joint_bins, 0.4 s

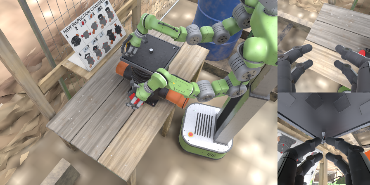R joints -22 42 38 41 39 -105 -69, 725 92 460, 47 30 -83, -58 81 -4, 8, tips 18 -12 147, 18 12 147, -18 11 146, -18 -10 146. L joints 26 -5 80 57 48 -120 112, 589 415 455, 55 14 -82, 10 -99 -10, 45, tips 19 30 147, 18 -31 146, -18 -31 147, -18 31 147. Torso joints 706. Base. Camera 383 1004 1474, 15 -53 -83, -96 -27 0

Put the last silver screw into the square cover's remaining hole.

129 126 128 129 129 130 127 9 128 128 128 128 128 128 128 128 128 128 128 128 128 128 128 128 128 128 128 92 128 128 128 128 128 128 128 128 128 128 128 128 128 128 128 128
